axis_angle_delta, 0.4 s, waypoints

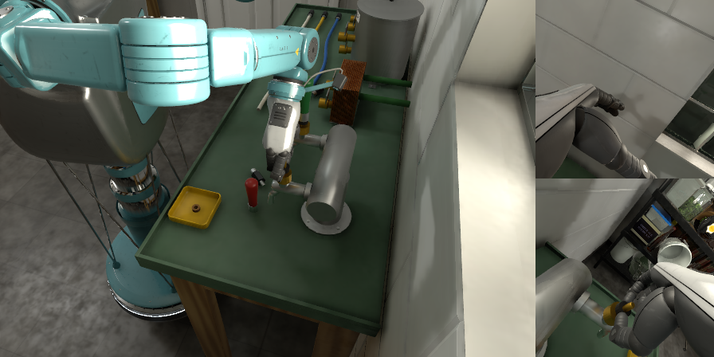R 454 -263 199, 1 0 -100, -31 -95 0, 6, tips 17 32 106, 18 62 108, 6 44 63. L 486 -3 551, 36 -86 -35, -92 -38 -1, 96, tips 15 12 123, 21 -106 124, 4 -106 125. Base. Camera 453 -746 704, -4 68 -74, 100 4 -2

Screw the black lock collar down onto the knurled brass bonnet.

right position: 0.1 -0.2 0.0; rotation: 0.02 0.01 1.00 13.5; gripper: 1.0; thumb: 0.0 -0.3 0.0; index: 0.0 0.3 0.0; middle: 0.0 0.0 0.0
left position: 0.0 0.0 0.0
base: 0.0 0.0 0.0
